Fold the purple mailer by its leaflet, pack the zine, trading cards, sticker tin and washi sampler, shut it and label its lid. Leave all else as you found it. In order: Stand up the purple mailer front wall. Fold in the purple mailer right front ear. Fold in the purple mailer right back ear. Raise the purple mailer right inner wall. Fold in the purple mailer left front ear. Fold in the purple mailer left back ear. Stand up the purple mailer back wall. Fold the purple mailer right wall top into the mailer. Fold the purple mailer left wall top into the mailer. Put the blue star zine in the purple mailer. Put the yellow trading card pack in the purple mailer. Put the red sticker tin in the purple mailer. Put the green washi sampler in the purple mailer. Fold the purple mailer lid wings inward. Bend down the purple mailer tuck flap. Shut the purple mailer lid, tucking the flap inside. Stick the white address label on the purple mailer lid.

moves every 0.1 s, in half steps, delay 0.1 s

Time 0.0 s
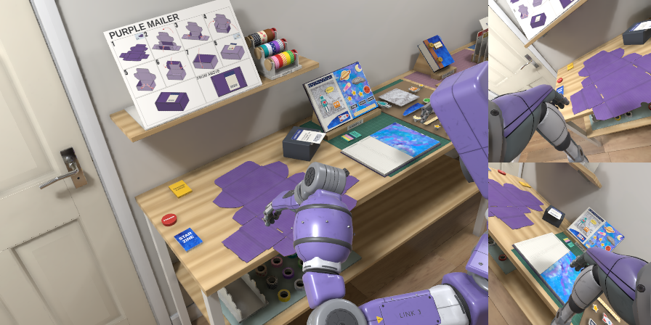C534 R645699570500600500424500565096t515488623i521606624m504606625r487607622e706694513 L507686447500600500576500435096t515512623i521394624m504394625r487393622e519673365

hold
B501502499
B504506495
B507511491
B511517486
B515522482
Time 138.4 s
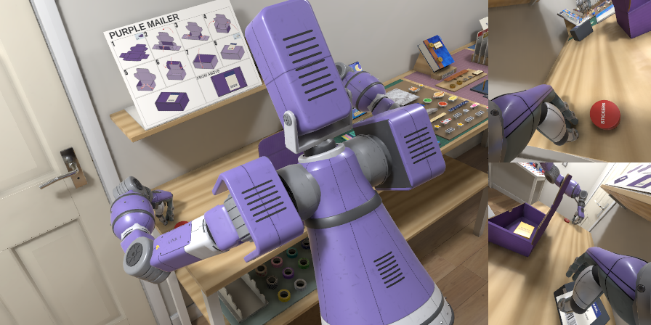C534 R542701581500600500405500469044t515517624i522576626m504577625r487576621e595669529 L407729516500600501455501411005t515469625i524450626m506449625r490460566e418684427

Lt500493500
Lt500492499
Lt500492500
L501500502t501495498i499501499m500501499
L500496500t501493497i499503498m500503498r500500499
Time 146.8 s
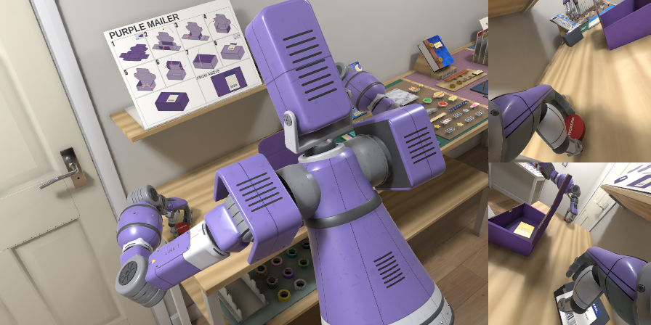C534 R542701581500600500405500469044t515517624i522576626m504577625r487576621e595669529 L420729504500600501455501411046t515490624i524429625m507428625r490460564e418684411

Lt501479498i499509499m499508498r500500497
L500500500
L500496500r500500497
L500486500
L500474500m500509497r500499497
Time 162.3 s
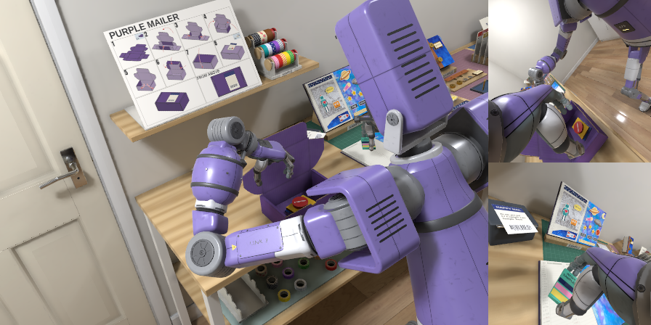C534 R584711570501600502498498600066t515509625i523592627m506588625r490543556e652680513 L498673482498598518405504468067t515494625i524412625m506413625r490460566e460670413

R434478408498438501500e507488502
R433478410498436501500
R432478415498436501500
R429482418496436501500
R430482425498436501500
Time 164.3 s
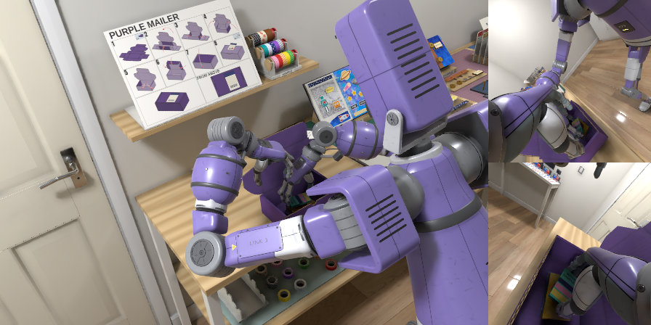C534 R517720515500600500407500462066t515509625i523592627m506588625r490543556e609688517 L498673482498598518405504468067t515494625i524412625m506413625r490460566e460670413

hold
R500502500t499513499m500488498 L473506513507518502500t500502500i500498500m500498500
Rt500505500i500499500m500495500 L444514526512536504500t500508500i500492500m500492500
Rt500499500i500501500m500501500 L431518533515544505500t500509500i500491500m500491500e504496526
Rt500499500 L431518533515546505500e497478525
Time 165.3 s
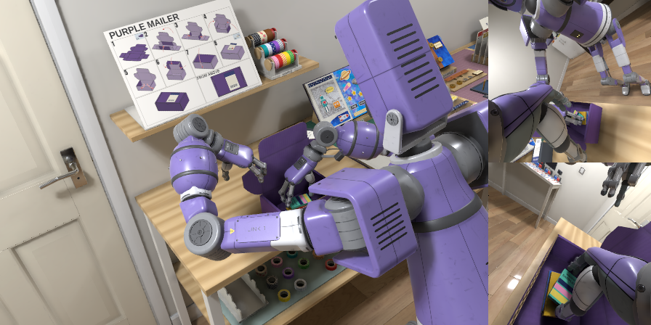C534 R518718516499600501408500460074t515505625i523596627m506592625r490543556e610687518 L476678493507594533401501517085t515504625i524403625m506403625r490460566e460663420

R585412531512452515500r500497507
R596426548515444516500i501505499r500499505
R598430558515442516500i501503499r500500504
R594432560515442516500i500501499
R589430564515444516500i500498499
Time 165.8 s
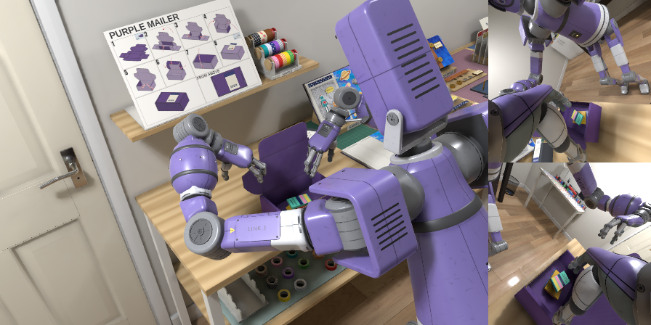C534 R538695525485598509432496426086t515497625i524600626m506597625r490540565e624677524 L476678493506594534401500517085t515504625i524403625m506403625r490460566e460663420

R574428574515444516500i500497500
R556432577515446516500i500498500e495442521
R531456552510464509500i500499500e493454516
R511482522
R501500504500498500500
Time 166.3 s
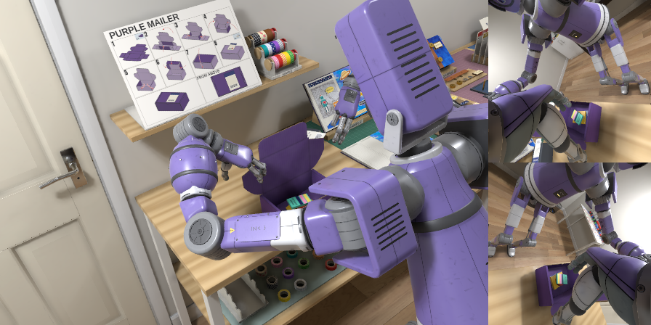C534 R555678542467594509472500404085t515497625i524597626m506597625r490540566e628665528 L476678493506594534401500517085t515504625i524403625m506403625r490460566e460663420

R500500500500500500500
hold
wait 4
Lt500501500i500498500
Lt500509498i499489496m500494498r500500505
Lt500520493i498480491m499485495r499491529
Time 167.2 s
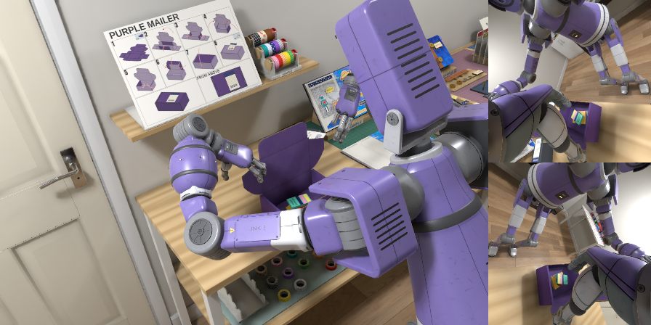C534 R555678542467594509473500404085t515497625i524597626m506597625r490540566e628664528 L476678493506594534401500517086t515504625i524402625m506403625r490460566e460663420

Lt501527485i498473484m499475488r497453548
Lt502524484i498481488m498476487r498425536
Lt499514488i499487490r499426509
Lt499506494m499490494
Lt499501498r500484493
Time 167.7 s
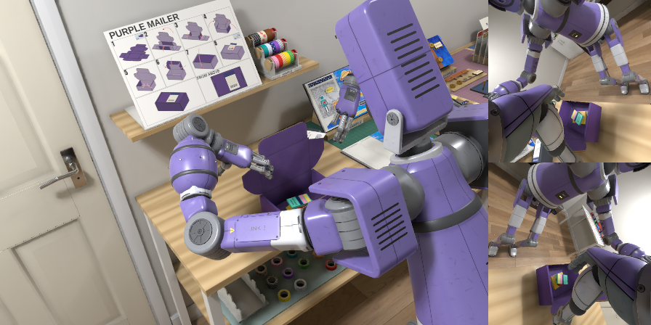C534 R555678542467594509473500404085t515497625i524597626m506597625r490540566e628664528 L476678493506594534401500517096t516535608i521373609m504375612r487391614e460663420

Lm500497498r500490495
Rt500499500i500502499
Rt500491498i500511496m500506498r500500506
Rt500479493i498521491m499515495r498509528
Rt501472486i498527485m498525489r497547548
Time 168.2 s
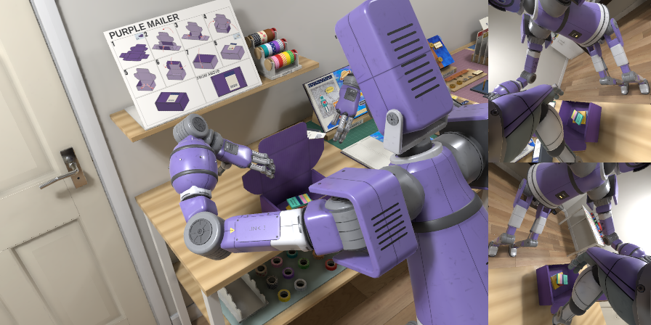C534 R555678542467594509473500404090t515495624i524600624m506598625r490540567e628664528 L476678493506594534401500517096t515536607i521370607m504369609r488370605e460663420

Rt502476484i498519488m498524487r493580534
Rt499487488i499513490r499579508
Rt499495494m499509493r502541493
Rr503516492
Rr502507496
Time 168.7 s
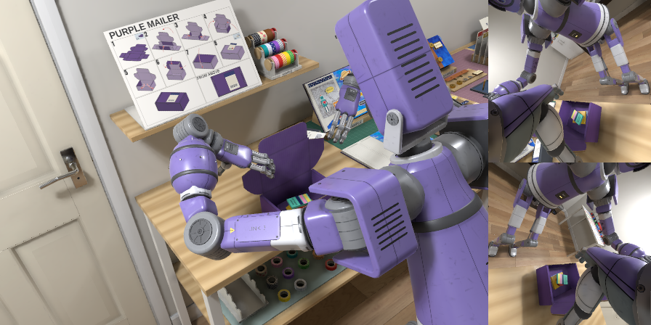C534 R555678542467594509473500404096t515464607i521629608m504628610r486624609e628664528 L476678493506594534401500517096t515536606i521370607m504369609r488369605e460663420

R492500501t500505505i500493506m500494506r501497504 L503500507t500495505i500506505m500506505r500506505
R477500502t500511509i500488510m500488510r500489509 L508500520t500489509i500511509m500512509r500512509
R467500502t500512509i500487510m500488510r500487510 L512500532t500488509i500511509m500513510r500512510
R463502504t500510507i500487509m500487509r500487508 L514500535t500491507i500511509m500513509r500512509
R462500502i500487508m500487507r500488507 L516500535t500494504i500511508m500512508r500512508
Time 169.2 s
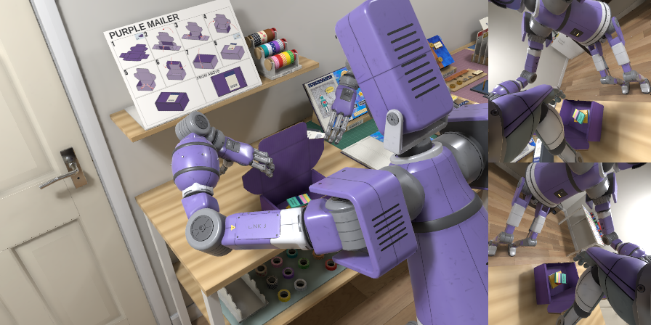C534 R551678542467594509473500404096t515473614i521620616m504619618r488619614e624664528 L478678496506594534401500517096t515527614i521379615m504380617r488380613e461663424

R464500501t500504502i500488507m500487505r500488505 L515500533t500496502i500513508m500512506r500513506
R464500501t500503502i500487505m500487503r500489503 L515500533t500496501i500515505m500513503r500513503
R464500501t500505502i500488502m500490501r500490501 L514500535t500495502i500514503m500512501r500512501
R463500504t500508504i500496500r500494500 L514500535t500492504i500505501m500505500r500506500
R463502504t500510504i500500499m500497500r500497500 L513500534t500493504i500501499m500503500r500503500
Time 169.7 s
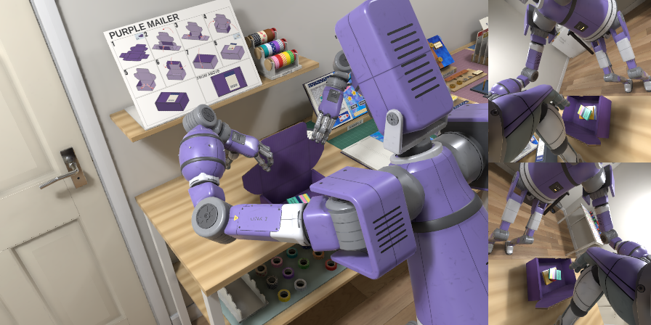C534 R541678543467594509473500404096t515482620i521599626m504600625r488601622e615663529 L482678506506594534401500517096t515518619i521401626m504400625r488399621e464662433

R467506502t500511503i500500499 L512506530t500490504i500500499
R475516501t500503501i500499500 L509516524t500490502m500502500
R486528501t500510503i500493501m500496500 L508528514t500493502i500505501m500504500
R493534498t500503500i500499500m500499500 L505534507t500498500i500501500m500501500
R498544501t500509501i500497500m500499500 L501544502t500499500
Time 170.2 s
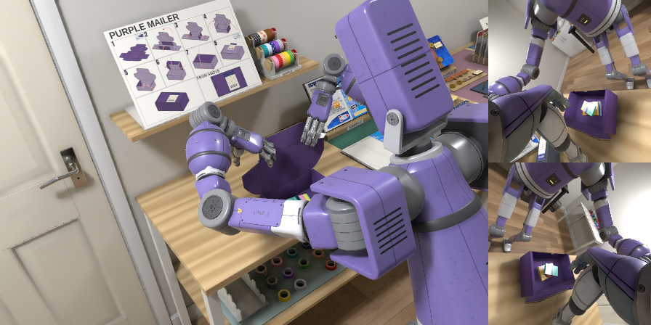C534 R533681543467594509473500404088t515493624i521596626m504596625r488598622e608663529 L485681512506594533401500517086t515505625i521404625m504404625r488402621e467663438

R500562500t500514501i500494501m500497500 L499562498
R502556499t500498499i500502500m500502500 L499556498i500499500m500499500
R502528499 L500528500
Rm500503500 L500506500
hold
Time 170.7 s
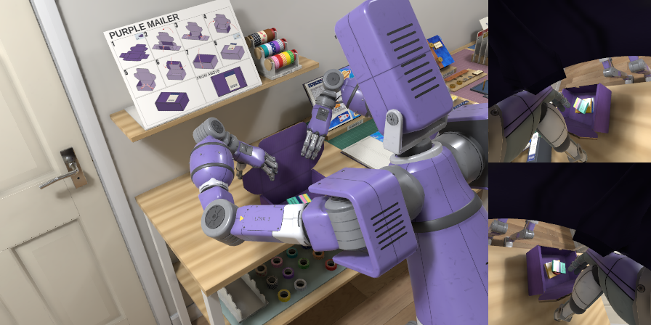C534 R533693543467594509473500404081t515500625i521595626m504596625r488598622e610669527 L485693513506594534401500517085t515504625i521403625m504403625r488402621e468669436

Rt500499500i500501500
hold
hold
R498498501
hold
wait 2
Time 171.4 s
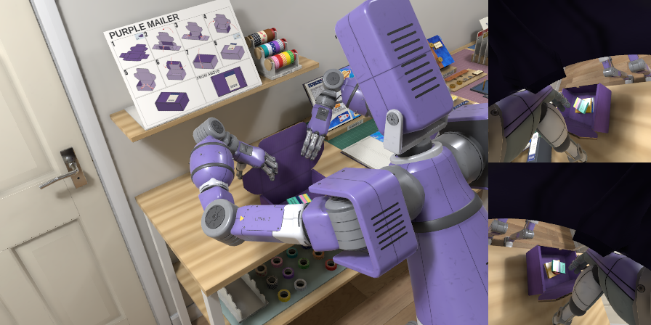C534 R533693543467594509473500404085t515496624i521597626m504597625r488598622e610669527 L485693513506594534401500517085t515504625i521403625m504403625r488402621e468669436

R503500492500512500500t500506500i500495500m500495500r500494500 L507500495500486500500t500496500i500506500m500506500r500506500
R505500485500528500500t500511500i500490500m500489500r500489500e538510498 L512500491500472500500t500490500i500511500m500511500r500512500e486508465
R506500483500534500500t500511500i500489500m500488500r500488500 L513502489500466500500t500490500i500512500m500512500r500513500
R504502483500536500500t500511500i500489500m500488500r500488500 L513500489500466500500t500490500i500512500m500512500r500512500
R502504484500538500500t500511500i500489500m500488500r500488500 L513504490500464500500t500495500i500512500m500512500r500512500
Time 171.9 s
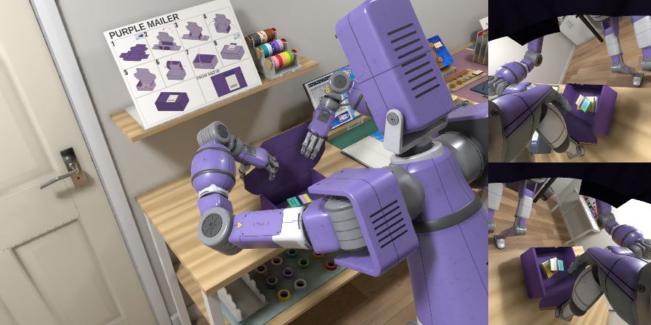C534 R534693541470594516455500411064t515507624i521586626m504585625r488586622e616671527 L487693511499594534400500498064t515494625i521415625m504415625r488415621e466670431

R502504484498538501500t500498500i500489500m500488500r500501500 L514504492500462500500t500504500i500512500m500512500r500499500
R499504481498540501500t501495500i500488500m500488500 L518504491502458499500i500512500m500512500
R497504482500540500500t502505499i500497499m500499499r499499500 L517504495502460499500t501493500i500502500m500499500r499501500
R493506483500540500500t503524497i500493498m500499498 L518504497499460498500t503475498i500506498m500500499r499503500
R491506482500538500500t504538493i499487496m500496498r499495500 L520506501499460498500t504461493i499512495m500503497r499505500
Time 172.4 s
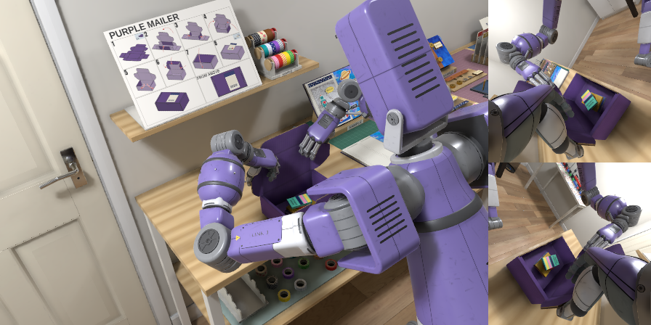C534 R534693537477594525427501432046t513511624i521572625m504572625r488583622e625674525 L490694509487594532407500463049t513493625i521430625m504427625r488418621e464673421

R492504484498534501500t504536491i499485496m500493498r500495499 L520504501500466500500t504464491i499515495m500507497r500505500
R490502485499528503500t504531489i499484496m500489498r500494499 L518502502502472499500t503469489i499515496m500511498r500505499
R490500485501526502500t502521492i500487497m500488498r500495500 L516498502502476499500t502480492i500513497m500513498r500505499
R490498485500524500500t501511496i500491498 L517498504500476500500t501488496i500511498m500511499r500505500
R489498487500524500500t502508498i500493498m500495500 L517498506500476500500t501492498i500510498m500507500r500502500
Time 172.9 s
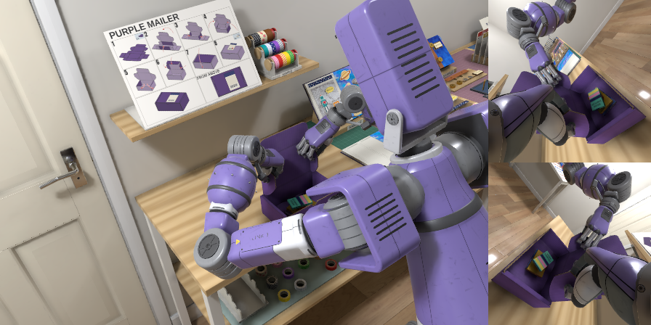C534 R532694533484594531411500455000t515542619i520556622m504558622r489577621e627676523 L494694509479594527421500439000t516459619i520446622m504441622r488426621e464675418

R487500490500522500500t502504500i500495500m500498502 L516498507500478500500t501496499i500507499m500503501r499500501
R486500491500518500500t503500501i501498501m500500502r498500500 L516500509500484500500t502499500i500504500m500501502
R483500489500512500500t502498501i501501501m500502502 L517498511500488500500t502501501i500501501m500499502r498497501
R484500491i500500501m500499501 L515498511t503503502i500499501m500498502r499497501
R484500493499496498500t500498501i500500501m500499501r500500501 L513500512500502500500t502501501i500500501m500500501
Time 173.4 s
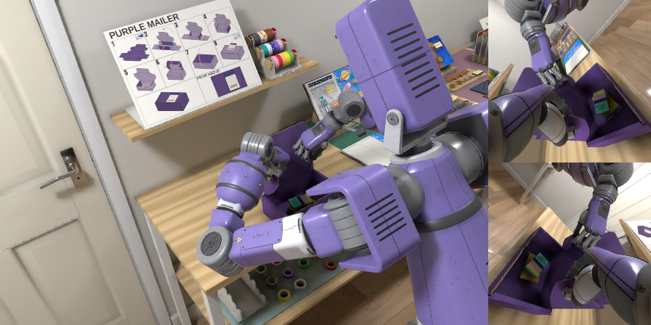C534 R529694530489594533405500470005t516536622i521555624m504557624r487575621e624678523 L498694511475594524432500427003t515465622i520448623m504445624r488428621e465676421

R484500493499486498500t499493502i500508501m500507501r500490500 L513500512500514500500t500501501r500501500
R482500492500478500500t499490502i500512501m500511501r500492500 L513500512500522500500t499500500i500500501
R488500496500484500500t499491502r500495500 L510500509500518500500t499501501i501495501m500497501r500503500
Rt500495500 Lt500503501i501486501m500489501r500506500
R500500500 Lt500504501m500489501r500504500
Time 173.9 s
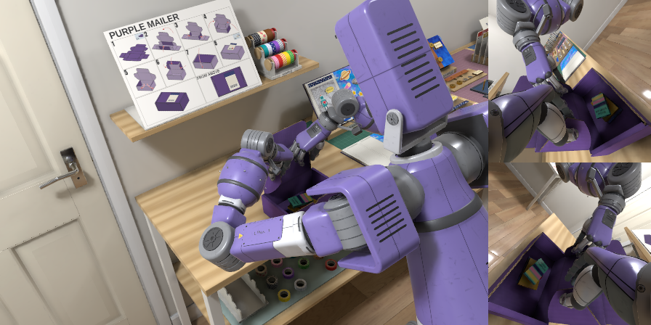C534 R526694529486594531409500459028t515523625i521566625m504566625r487567622e620677524 L501694513478594526424500435012t515471624i521445625m504443625r488429622e466676424

Rt500501499 Lt500503500i500491500m500492500
Rt500503500 L500500500
Rt500504500
R500502500t500505500 L498502501t500498499
Rt500506499 Lt500497499
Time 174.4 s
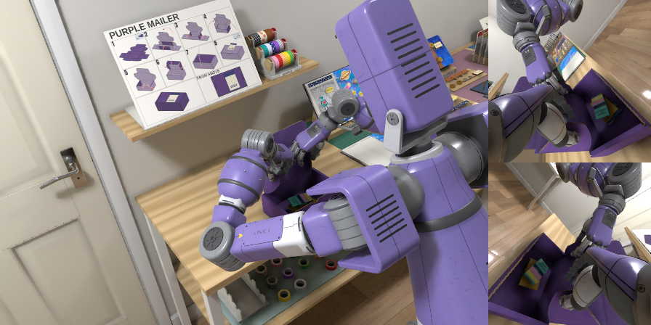C534 R526694529486594531409500459029t515522625i521567625m504566625r487567622e620677524 L501694513478594526424500436028t515476625i521434625m504433625r488432622e466676424

hold
Rt501505499 Lt500496499
Rt501505499
hold
Lt500496500
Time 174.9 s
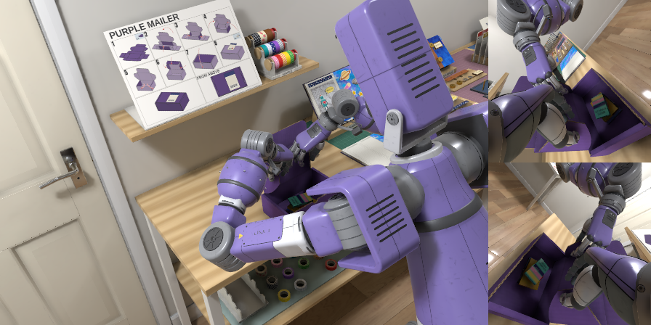C534 R526694529486594531409500459026t515526624i521567625m504566625r487567622e620677524 L501694513478594526424500435026t515475624i521434625m504433625r488432622e466676424

Rt500504499
hold
hold
Lt501496499
R500500500t500501500i500501500m500502500r500501500 Lt501497499i500499500m500499500r500499500
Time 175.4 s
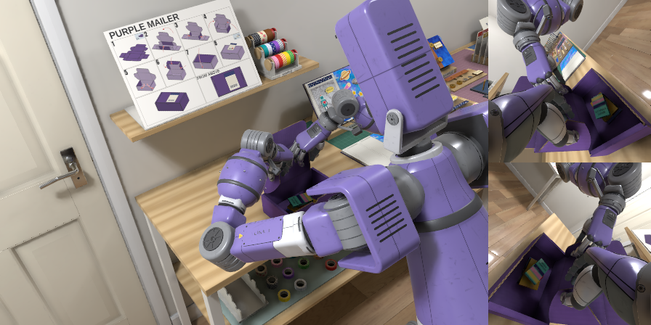C534 R526694529486594531409500459024t515528624i521567625m504566625r487567622e620677524 L501694513478594526424500435025t515473625i521434625m504433625r488432622e466676424

R512500508500502500500t500495500i500507500m500507500r500507500 L496500495500492500500t501504499i500493500m500493500r500494500
R528500521500506500500t500487500i500512500m500512500r500511500 L489500489500484500500t501512500i500488500m500488500r500488500
R539500528500494500500t500479500i500516500m500516500r500516500 L477500481499498498500t500520500i500484500m500484500r500484500
R539500528500472500500t500474499i500517500m500517500r500517500 L468500478500524500500t500520499i500487500m500488500r500487500
R530500527500460500500t500478499i500517500m500517500r500517500 L465500482500538500500t500512499m500493500
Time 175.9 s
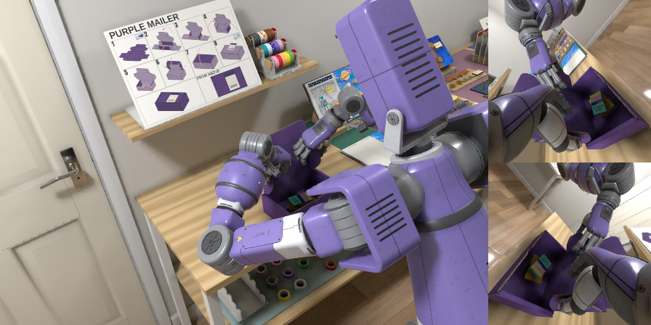C534 R532694533485594531410500456055t515511624i521582626m504581626r487582622e625677523 L498694510478594526425500434054t515488624i521419625m504419625r487418622e465676421

R519498521500460500500t500484500i500517500m500517500r500515499 L473498491500538500500t500502500
R514498518500464500500t500488498i500512499m500518499r500515499 L479498495500538500500t500497501
R511498517500466500500t500487496i500516495m500518496r500517496 L481496497500536500500
R508480514500468500500t500486493i500515493m500517492r500518493 L484480498498532501500
R504454509500468500500t499485491i500518489m500517489r500516491 L488454498498530501500
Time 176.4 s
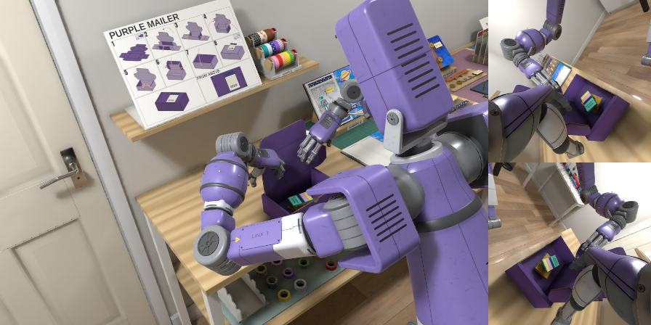C534 R536694538475594524430500428096t515484621i521605625m504610623r487608620e627675524 L492693508488594532407500463064t515493624i521414625m504415625r487414622e463674419

R503434503500478500500t498484488i500522484m500514489r500515490 L495434498500522500500
R503426497500490500500t497487489m500511491 L500426496500512500500
R503440480493504505500m500508494r500509493 L491442482490498487500
R501470463484518513500t501496497r500506495 L475474465479486468500
R499490453477528518500 L461498455471480453500
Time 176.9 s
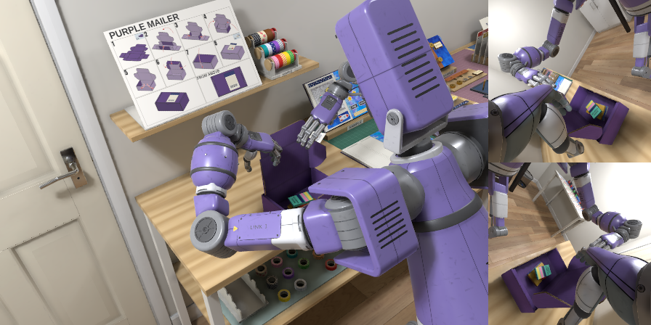C534 R537678536470594518438495422096t513464607i521629608m504629609r487628607e622668527 L490678505498596529404506473063t515493624i521414625m504414625r487414622e462667425

R498494447475530518500 L458504454470480450500
R498494447475530518500 L460508464470480452500
R499494449474530521500 L462516479470478452500
R495494455474530521500e548524475 L463522489470478450500e503512497
R488494464476530520500 L465526494468480452500e506512504
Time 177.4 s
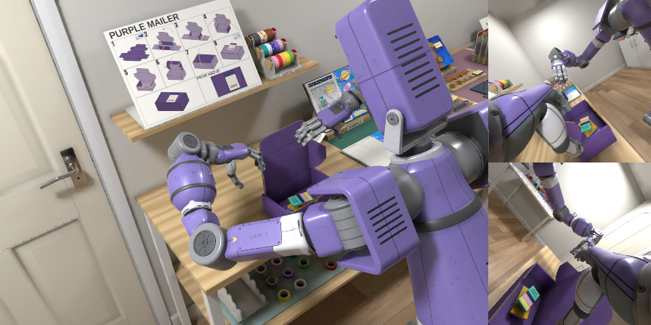C534 R536676522457590508422468446096t515463607i521629608m504630608r487631604e634676522 L481680496538592507421536450063t515493624i521414625m504414625r487414622e462670418

R480496476476530520500 L464528495468480452500e507514508
R473496487474528521500 L464530497470480452500e509518512
R469494493476528520500 L471532514470480452500
R465496494476530520500 L482536537470478452500
R463496498476528520500 L495538558469480454500
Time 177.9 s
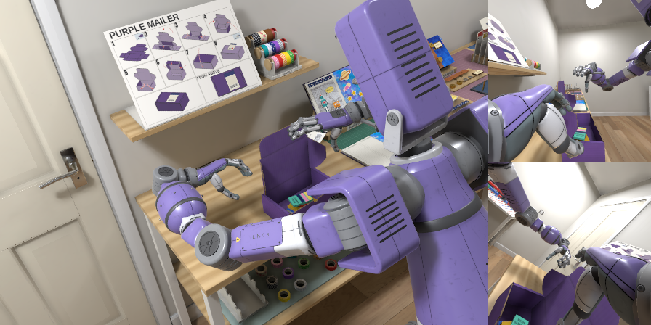C534 R528674517443582502420445478096t515463607i521629608m504630608r487631604e639682517 L474687496575566495453548426063t515493624i521414625m504414625r487414622e464674422

R455496500476528520500 L499540569469480454500
R440496511482522515500 L502530553478486466500
R424498526492512507500 L501514525
R439498524499504503500 L498502505499498498500
R472500511
